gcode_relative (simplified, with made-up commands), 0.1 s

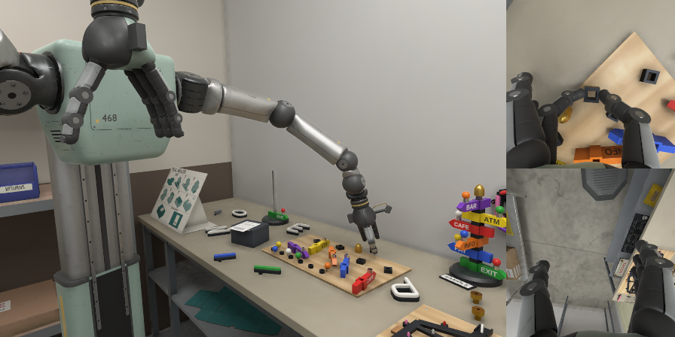R 444 -195 486, 0 0 -100, 0 100 0, 126, tips 0 -75 145, 23 74 147, 0 74 147, -23 74 147. L 501 658 48, 25 11 -96, 41 -91 0, 19, tips 0 21 144, 23 -89 140, 0 -16 146, -23 -89 139. Base. Camera 880 -449 485, -63 77 -13, 78 63 -4

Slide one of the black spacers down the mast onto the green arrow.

T2 G91 G1 X-9.6 Y-0.7 Z6.1 A0.0 B-0.1 C1.0 S4.7
T2 M100 (ring) 0.0 1.9 1.4
